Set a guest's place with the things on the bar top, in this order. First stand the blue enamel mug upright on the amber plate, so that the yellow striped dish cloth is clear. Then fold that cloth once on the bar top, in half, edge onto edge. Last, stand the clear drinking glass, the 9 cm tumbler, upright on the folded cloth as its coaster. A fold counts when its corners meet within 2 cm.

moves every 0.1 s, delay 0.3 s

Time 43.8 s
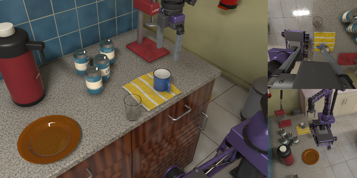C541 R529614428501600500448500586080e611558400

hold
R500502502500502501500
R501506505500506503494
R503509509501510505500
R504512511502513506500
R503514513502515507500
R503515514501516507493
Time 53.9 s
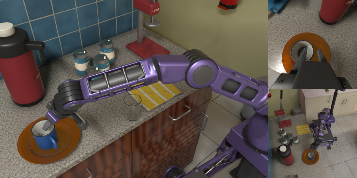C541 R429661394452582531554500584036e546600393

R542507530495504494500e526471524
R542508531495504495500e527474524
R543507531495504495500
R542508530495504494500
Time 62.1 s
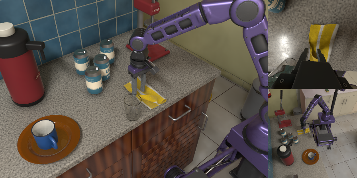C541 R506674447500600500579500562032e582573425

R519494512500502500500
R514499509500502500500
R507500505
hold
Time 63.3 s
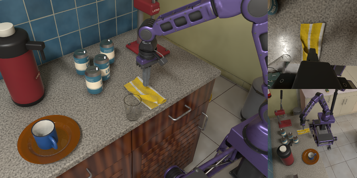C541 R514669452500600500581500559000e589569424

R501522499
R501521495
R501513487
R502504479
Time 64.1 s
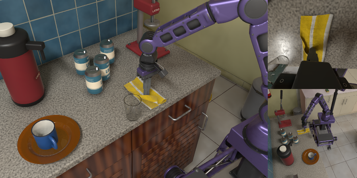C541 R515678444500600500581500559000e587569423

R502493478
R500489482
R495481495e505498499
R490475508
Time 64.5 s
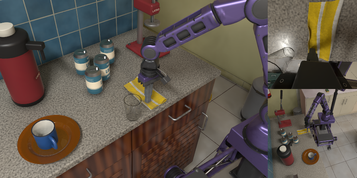C541 R515676433500600501581500559000e589567418

R490477513
R493483509
R497491506
R499497502
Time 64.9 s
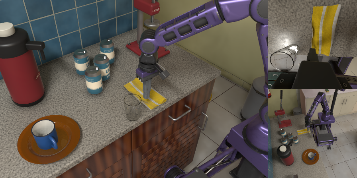C541 R512666435500600500581500559000e590566418

hold
hold
R499488500
R498475498
R493467488
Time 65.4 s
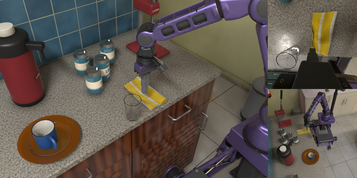C541 R512665436500600500581500559000e590567418

R487468478500500500534
R481480467
R478493462499500500540
R481500467499500499540
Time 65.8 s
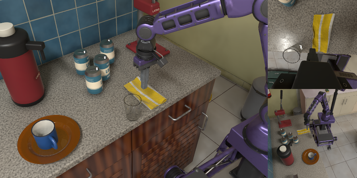C541 R509654433500600500581500559000e592565415

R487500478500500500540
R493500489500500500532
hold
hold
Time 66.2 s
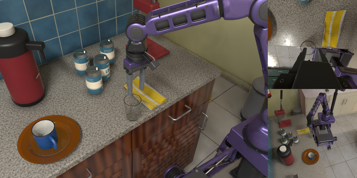C541 R501651419500600500581500559055e586567413

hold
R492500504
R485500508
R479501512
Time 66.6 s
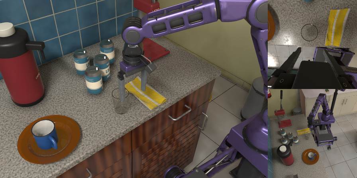C541 R500651417500600500581500559080e585567413

R476500514e480514512
R479501512e483513511
R486500508
R493500503
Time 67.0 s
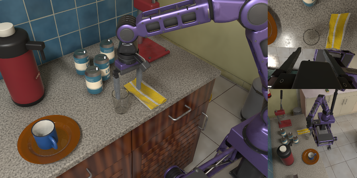C541 R493651421500600500581500559080e578572416

hold
hold
R500499500
R500501501
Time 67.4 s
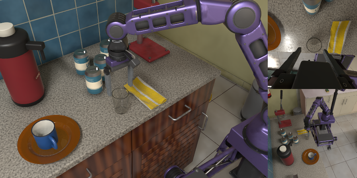C541 R488651424501600500581500559080e574575418

R501508505
R502516508
R501521506
R500524502
R500526501
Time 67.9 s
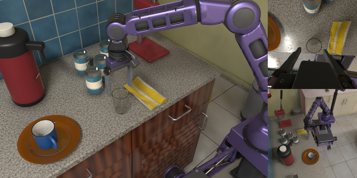C541 R488654425500600500581500559080e574575419

R501525500
R500522500
R500518500
R500510500
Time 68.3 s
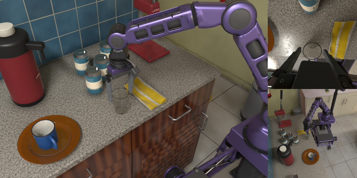C541 R488664426501600500581500559080e572577420

R500503500
hold
R500500500500500500497
R500500500500500500497
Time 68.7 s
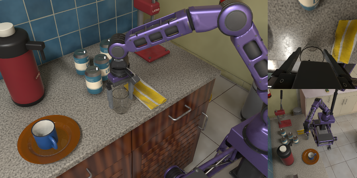C541 R488670426500600500581500559080e571578420

R500500500500500501497
hold
R500499500500500500497
R500500500
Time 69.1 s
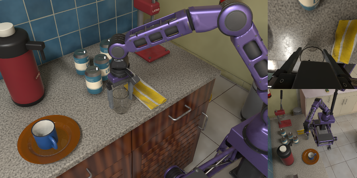C541 R488670426500600500581500559074e571578420

R500500500500500500497
hold
R500500500500500500497
hold
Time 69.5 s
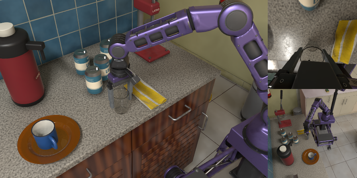C541 R488670426500600500581500559068e571578420

R500500500500500500497
hold
R500499500500500500497
R500495500500500500497
R500489500500500500497
R500484500500500500497
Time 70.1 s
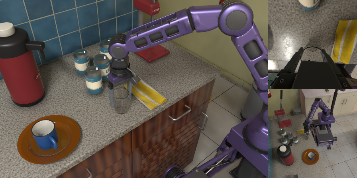C541 R488670426500600500581500559066e571578420

R500482500500500500497
R500488500500500500497
R500496500500500500497
R500500500500500500497
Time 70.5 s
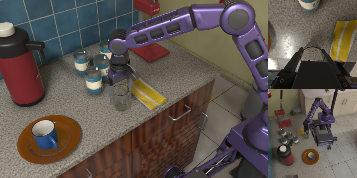C541 R488664426500600500581500559066e573576419

R500500500500500500497
R501500501500500500497
R507500507500500500497e506498505
R515500515500500500497e512494507
R524500523500500500497e518490506
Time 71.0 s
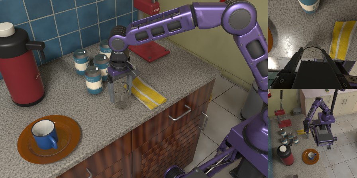C541 R488663426500600500581500559066e573576419

R529500528500500500497e522489505
R533500532e523489505
R533500533e522490504
R531502531e519492504
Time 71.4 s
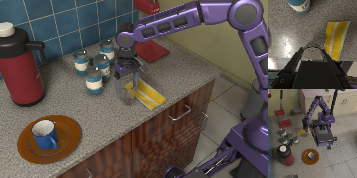C541 R498663435500600500581501559066e580572422

R527506527
R518511517
R508513508
R502512502
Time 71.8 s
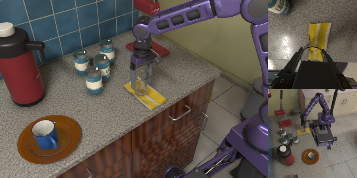C541 R511664448500600499581501559066e589569424

R501509500501500499497
R500504500501500500497
R499501500500500500497
hold
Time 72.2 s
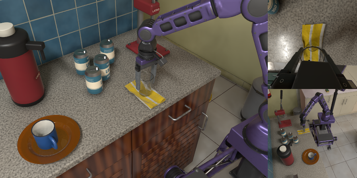C541 R513669450500600500581500559066e589569425

hold
hold
hold
R500502500500500500514
hold
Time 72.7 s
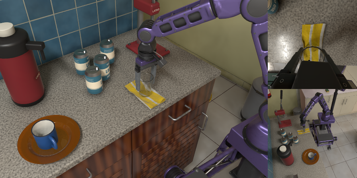C541 R513669450500600500581500559066e588569425

hold
hold
R500495499
R501487498
R503476497
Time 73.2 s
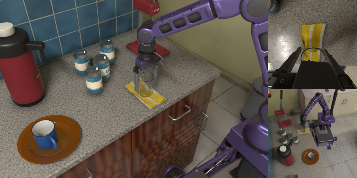C541 R513670450500600500581500559080e588569425

R504466495
R505460494
R504458493
R504464495
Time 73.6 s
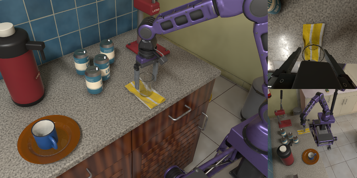C541 R514663449500600500581500559080e592567421

R503474496
R502485498
hold
R500499500
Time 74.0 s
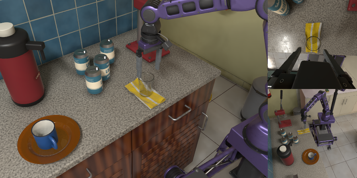C541 R516646447500600500581500559080e596564417

hold
hold
hold
hold
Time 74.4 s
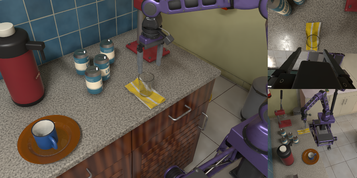C541 R516643446500600500581500559080e597564416

hold
hold
hold
hold
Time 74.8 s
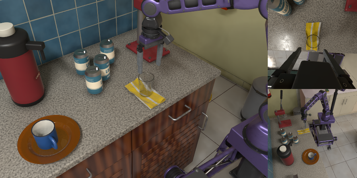C541 R516644446500600500581500559080e597564416

hold
hold
hold
hold
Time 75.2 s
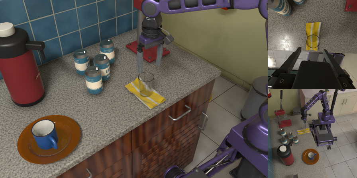C541 R516644446500600500581500559080e597564416

done
